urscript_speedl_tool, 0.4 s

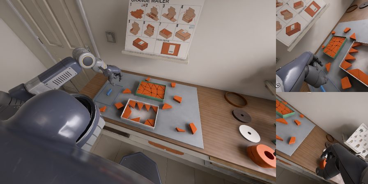R 507 407 18, 0 100 0, 38 0 93, 21, tips 15 21 124, 15 72 126, 6 44 74, -10 40 66, -22 39 59. L -134 405 422, 0 100 0, -67 0 -74, 21, tips 15 -22 124, 15 -72 125, 6 -43 74, -10 -40 66, -21 -39 59. Base. Head 32 50. Camera 669, 0 77 64, 100 0 0

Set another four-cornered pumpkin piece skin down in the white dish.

speedl(in_tool([0.000, 0.000, 0.000, 0.00, 0.00, 0.00]), a=5) # right
rq_move(200) # right
set_thumb([0.000, 0.000, 0.000]) # right
set_index([0.000, 0.000, 0.000]) # right
set_middle([0.000, 0.000, 0.000]) # right
set_ring([0.000, 0.000, 0.000]) # right
set_little([0.000, 0.000, 0.000]) # right
speedl(in_tool([0.000, 0.000, 0.000, 0.00, 0.00, 0.00]), a=5) # left
rq_move(200) # left
set_thumb([0.000, 0.000, 0.000]) # left
set_index([0.000, 0.000, 0.000]) # left
set_middle([0.000, 0.000, 0.000]) # left
set_ring([0.000, 0.000, 0.000]) # left
set_little([0.000, 0.000, 0.000]) # left
set_base([0.000, 0.000, 0.414])
set_head([0.00, 0.00])
